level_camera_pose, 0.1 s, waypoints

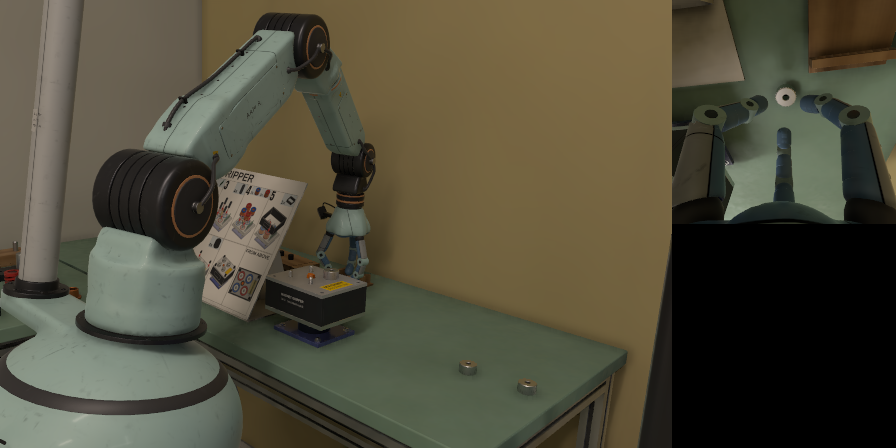R 38 408 1360, -2 100 4, 98 2 18, 40, tips 0 -28 147, 25 14 147, -24 14 147. Base. Camera 472, 1 22 98, 100 -5 0
R509602590498600504598502518040t500500500i500500500m500500500 B500500500

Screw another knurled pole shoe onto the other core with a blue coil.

R510601590501600501599499513043i501500500m499501500 B500499500
